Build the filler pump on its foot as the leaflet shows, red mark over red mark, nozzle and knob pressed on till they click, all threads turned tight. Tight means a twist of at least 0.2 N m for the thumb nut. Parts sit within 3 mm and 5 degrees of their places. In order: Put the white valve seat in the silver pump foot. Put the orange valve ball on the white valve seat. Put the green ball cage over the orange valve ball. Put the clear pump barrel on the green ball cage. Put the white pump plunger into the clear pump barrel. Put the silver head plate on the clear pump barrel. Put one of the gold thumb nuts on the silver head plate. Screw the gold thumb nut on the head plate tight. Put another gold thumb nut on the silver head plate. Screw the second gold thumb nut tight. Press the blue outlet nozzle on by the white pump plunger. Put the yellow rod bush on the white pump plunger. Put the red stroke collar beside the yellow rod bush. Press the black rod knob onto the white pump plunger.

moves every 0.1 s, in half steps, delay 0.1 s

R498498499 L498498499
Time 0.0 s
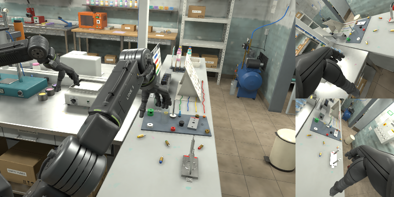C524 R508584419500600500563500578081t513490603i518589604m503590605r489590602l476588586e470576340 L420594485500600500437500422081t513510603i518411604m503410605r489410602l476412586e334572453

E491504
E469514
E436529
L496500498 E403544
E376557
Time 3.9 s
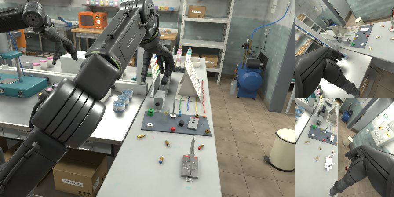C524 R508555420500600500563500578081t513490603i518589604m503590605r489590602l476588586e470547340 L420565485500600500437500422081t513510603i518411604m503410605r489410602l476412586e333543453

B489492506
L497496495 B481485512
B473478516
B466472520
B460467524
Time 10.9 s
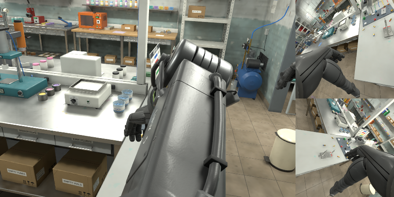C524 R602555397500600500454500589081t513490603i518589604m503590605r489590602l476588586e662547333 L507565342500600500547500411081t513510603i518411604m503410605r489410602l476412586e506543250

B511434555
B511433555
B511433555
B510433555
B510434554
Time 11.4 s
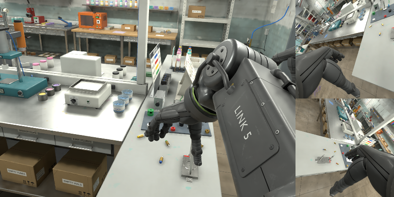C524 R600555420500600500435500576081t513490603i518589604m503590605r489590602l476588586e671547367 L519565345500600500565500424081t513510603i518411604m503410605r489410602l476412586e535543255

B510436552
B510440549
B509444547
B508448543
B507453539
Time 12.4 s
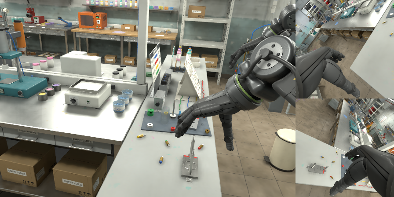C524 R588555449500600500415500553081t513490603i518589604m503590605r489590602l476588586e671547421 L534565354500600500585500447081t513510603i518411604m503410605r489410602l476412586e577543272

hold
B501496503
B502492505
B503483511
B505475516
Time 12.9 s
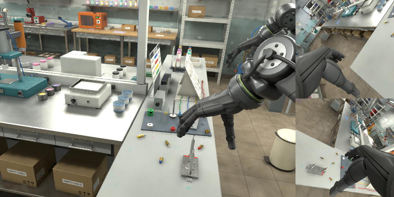C524 R586554451500600500414500550081t513490603i518589604m503590605r489590602l476588586e671547426 L535565354500600500586500450081t513510603i518411604m503410605r489410602l476412586e580543274

B507467520
B508461524
B509454528
B511449532
B513444535
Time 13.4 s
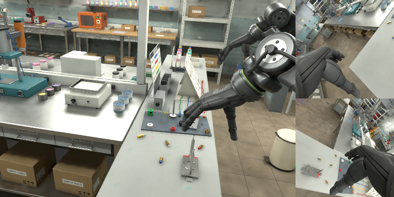C524 R583555462500600500410500544081t513490603i518589604m503590605r489590602l476588586e668547444 L538565362500600500590500456081t513510603i518411604m503410605r489410602l476412586e590543286

B513440538
B514437540
B515435541
B515434542
B515433542
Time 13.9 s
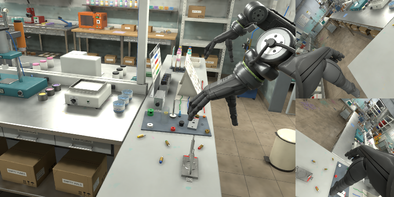C524 R572555483500600500405500530081t513490603i518589604m503590605r489590602l476588586e660547476 L543565377500600500595500470081t513510603i518411604m503410605r489410602l476412586e605543308

B515434541
B514436540
B514439539
B513442536
B512447533
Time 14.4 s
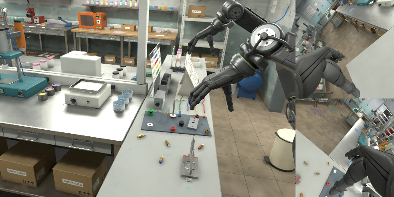C524 R559555502500600500401500515081t513490603i518589604m503590605r489590602l476588586e646547508 L546565393500600500599500485081t513510603i518411604m503410605r489410602l476412586e617543334

B510452530
B509458527
B507465522
B506472517
B504480513
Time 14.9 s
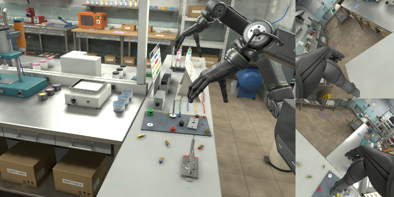C524 R547555514500600500400500505081t513490603i518589604m503590605r489590602l476588586e634547530 L547565404500600500600500496081t513510603i518411604m503410605r489410602l476412586e624543353

B502488508
hold
hold
hold
hold
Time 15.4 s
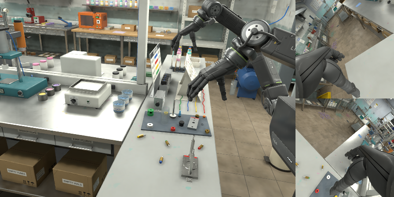C524 R545555516500600500400500502081t513490603i518589604m503590605r489590602l476588586e631547535 L547565407500600500600500498081t513510603i518411604m503410605r489410602l476412586e625543358

hold
hold
hold
hold
hold
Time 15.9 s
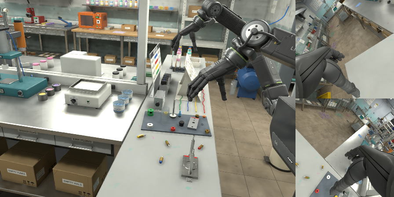C524 R544555517500600500400500502081t513490603i518589604m503590605r489590602l476588586e631547535 L547565407500600500600500498081t513510603i518411604m503410605r489410602l476412586e625543358

E510498
E535495
E569490
E600485
E619483
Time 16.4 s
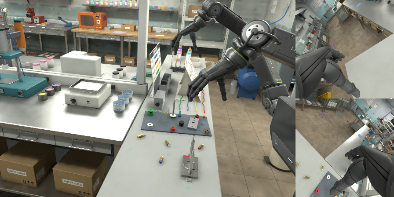C524 R545555516500600500400500502081t513490603i518589604m503590605r489590602l476588586e631547535 L547565407500600500600500498081t513510603i518411604m503410605r489410602l476412586e625543358

E620482
E603485
E570490
hold
hold
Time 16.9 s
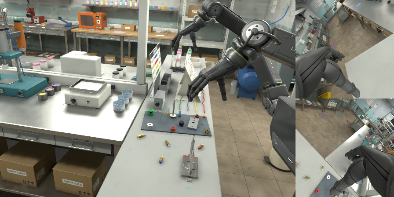C524 R544555516500600500400500502081t513490603i518589604m503590605r489590602l476588586e631547535 L547565407500600500600500498081t513510603i518411604m503410605r489410602l476412586e625543358

hold
hold
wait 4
Ri501500500r500489501l500497502
Rm501500500r500467495l501480506
Ri502500500m502500500r501448474l505453495
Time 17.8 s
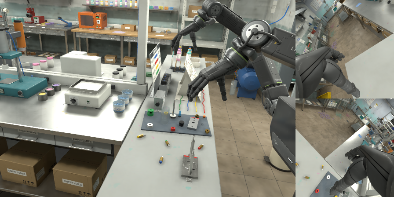C524 R545555516500600500400500502081t513490603i518589604m503590605r489588602l476587586e631547535 L547565407500600500600500498081t513510603i518411604m503410605r489410602l476412586e625543358

Rr502455458l506448471
Rr502476459l504465461
Rr500495476l501490468
Rr500500492l500500486
Rr500501497l500501496
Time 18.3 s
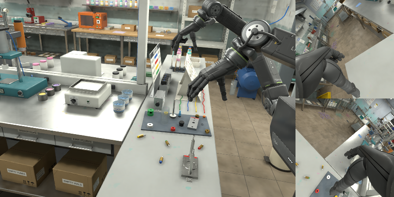C524 R545555516500600500400500502081t513489603i520589604m505590605r491533558l482532555e631547535 L547565407500600500600500498081t513510603i518411604m503410605r489410602l476412586e625543358

R505498506r501500499l501500498
R511494530503504503500
R524488568503512507500e529504520
R542484615505520509500e552508535
R562488660504526512500e573516549
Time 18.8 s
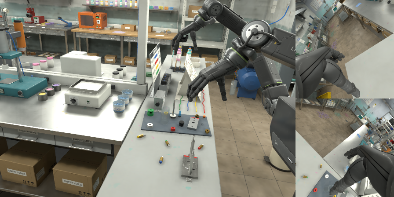C524 R546554521499600501400498505081t513489603i520589604m505590605r492534556l482532550e633548536 L546565406500600500600500498081t513510603i518411604m503410605r489410602l476412586e625543358

R584500697504530512500e587530563
R601524721503534510500e599548572
R613556730501532507500e601568578
R615596723498528504500e597590579
R604636699494522499500e583610577
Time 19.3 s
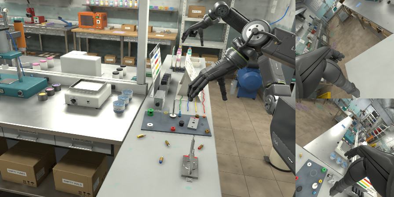C524 R563556564490599504404490527081t513489603i520589604m505590605r492534556l482532550e652556551 L547565407500600500600500498081t513510603i518411604m503410605r489410602l476412586e625543358

R581670664491512495500e562624571
R546692617490500490500e537632562
R508698568491488489500e507630553
R472688520496478488500e484622541
R447668481500470490500e465608530
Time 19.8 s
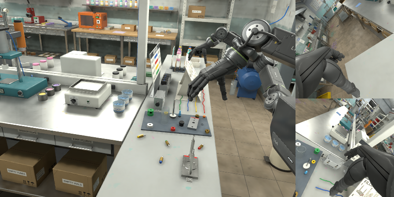C524 R579593598492600497406494534081t513489603i520589604m505590605r492534556l482532550e665583566 L547565407500600500600500498081t513510603i518411604m503410605r489410602l476412586e625543358

R431638456504466492500e451590522
R427606441505466493500e444572514
R433574439507468497500e445552508
R446548446507474497500
R463528460506482498500
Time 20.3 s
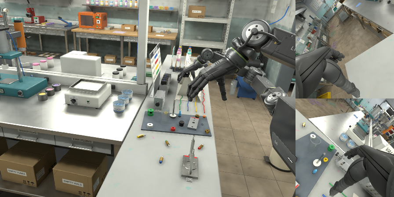C524 R564623590499600497401500510081t513489603i520589604m505590605r492534556l482532550e656602571 L547565407500600500600500498081t513510603i518411604m503410605r489410602l476412586e625543358

R481514477
R494504489501496502500
hold
hold
hold
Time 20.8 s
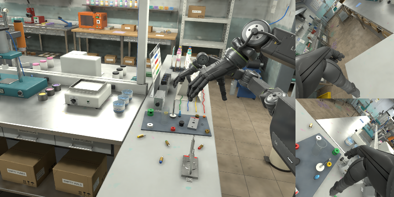C524 R559627586500600500400500502081t513489603i520589604m505590605r492534556l482532550e652605571 L547565407500600500600500498081t513510603i518411604m503410605r489410602l476412586e625543358

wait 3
R505496496
hold
R505496496
hold
hold
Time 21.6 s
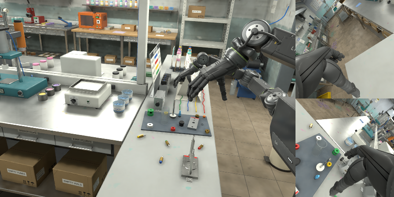C524 R560626585500600500400500502081t513489603i520589604m505590605r492534556l482532550e652605571 L547565407500600500600500498081t513510603i518411604m503410605r489410602l476412586e625543358

R499496496 L503500495
R484484493 L502500478
R463474489503500500500e442524495 L505500455
R432474480506500501500e410530488 L504498425e506504475
R408484469508500501500e394522480 L505498404e519524447
R392498456510500500500e392510474 L507498391e519532441
